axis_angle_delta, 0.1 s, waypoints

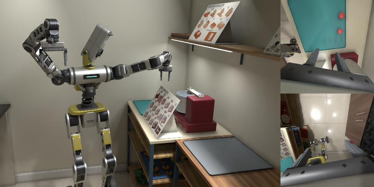R 402 -281 518, 0 0 -100, 0 -100 0, 110. L 28 661 279, 0 -1 -100, 56 83 -1, 52. Base. Camera 1839 -448 749, -87 42 -27, 43 90 2

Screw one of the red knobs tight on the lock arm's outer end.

right position: 0.0 0.0 0.0
left position: -1.1 6.9 -11.4; rotation: 0.29 -0.42 -0.86 0.9
base: 0.1 0.0 0.0
